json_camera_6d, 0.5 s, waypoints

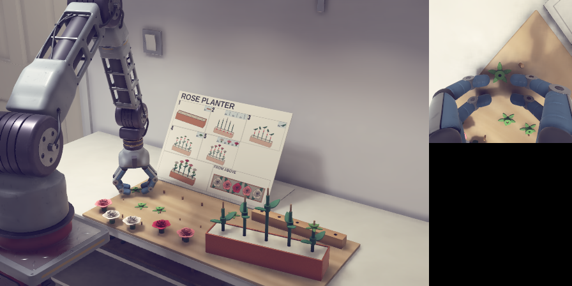R -242 150 1757, 0 93 37, 99 -6 15, 31, tips 19 -24 131, 18 23 131, -18 24 131, -18 -23 130. Base. Camera 802, 0 -93 -37
{"arm": {"position": [-0.242, 0.150, 1.757], "rotation": [-0.157, -0.364, 0.918, 0.988, -0.059, 0.145], "gripper": 0.031, "thumb": [0.019, -0.024, 0.131], "index": [0.018, 0.023, 0.131], "middle": [-0.018, 0.024, 0.131], "ring": [-0.018, -0.023, 0.130]}, "base": [0.000, 0.000, 0.000]}

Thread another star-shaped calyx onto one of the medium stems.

{"arm": {"position": [-0.241, 0.159, 1.761], "rotation": [-0.157, -0.367, 0.917, 0.988, -0.066, 0.142], "gripper": 0.020, "thumb": [0.019, -0.018, 0.131], "index": [0.018, 0.018, 0.131], "middle": [-0.018, 0.019, 0.131], "ring": [-0.018, -0.018, 0.130]}, "base": [0.000, 0.000, 0.000]}
